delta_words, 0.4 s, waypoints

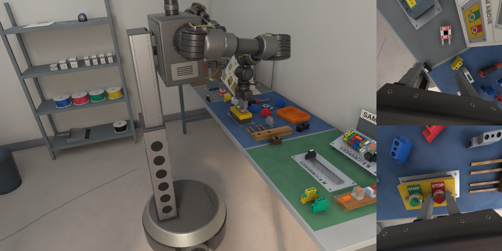R 262 624 1286, 0 100 0, 35 0 -94, 29. L 150 542 1633, 0 100 0, 87 0 -49, 80. Base. Camera 698, -4 48 88, 100 8 0

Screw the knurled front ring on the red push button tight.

R left 1 cw 56 close 29 L left 1 near 1 tipaway 0 B500500500
